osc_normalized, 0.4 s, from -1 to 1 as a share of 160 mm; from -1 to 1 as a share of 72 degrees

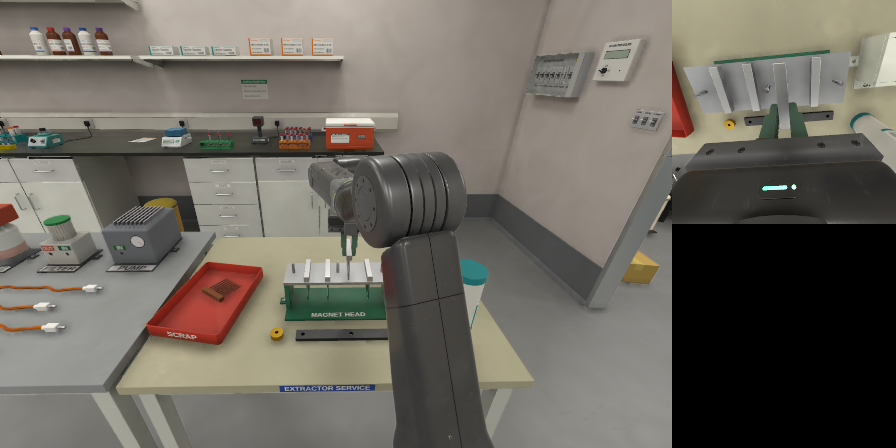R 448 462 195, 4 3 -100, 65 -76 0, 14. Camera -98 61 625, 69 56 -46, 63 -77 0

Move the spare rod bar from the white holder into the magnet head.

[-0.005, 0.000, -0.041, 0.000, 0.000, 0.000, 1.00]
